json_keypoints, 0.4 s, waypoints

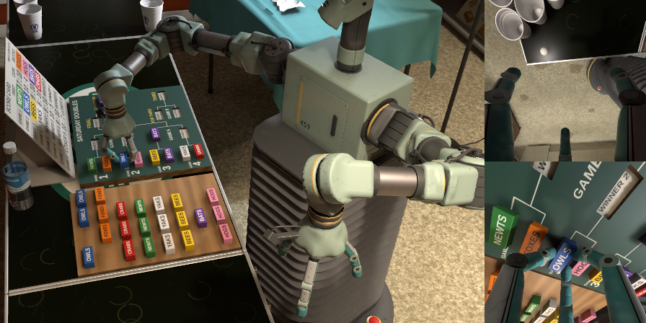R 399 -471 743, -5 11 -99, -91 41 9, 27, tips 0 -25 147, 16 11 145, -16 11 145. L 496 364 1044, 0 0 -100, 0 -100 0, 142, tips 0 82 147, 71 -41 147, -71 -41 147. Base. Camera 1122 836 1928, -52 -57 -63, -76 65 5
{"right": {"points": [404.3, -484.1, 862.2, 419.9, -480.9, 741.0, 377.4, -461.7, 745.1], "thumb": [0.0, -24.6, 146.6], "index": [16.3, 11.4, 145.1], "middle": [-16.1, 11.4, 145.2]}, "left": {"points": [495.9, 363.7, 1163.8, 495.8, 282.8, 1043.6, 495.7, 444.9, 1043.9], "thumb": [0.0, 82.0, 146.6], "index": [71.1, -41.0, 146.5], "middle": [-71.1, -41.1, 146.5]}, "base": [0.0, 0.0, 0.000]}

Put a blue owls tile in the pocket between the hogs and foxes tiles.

{"right": {"points": [403.9, -479.3, 857.8, 413.9, -478.6, 737.2, 384.7, -465.3, 739.1], "thumb": [0.0, -21.1, 145.1], "index": [15.6, 9.3, 144.3], "middle": [-15.2, 9.1, 144.4]}, "left": {"points": [495.7, 363.9, 1163.7, 495.7, 283.0, 1043.7, 495.6, 445.1, 1043.8]}, "base": [0.1, 0.0, 0.000]}
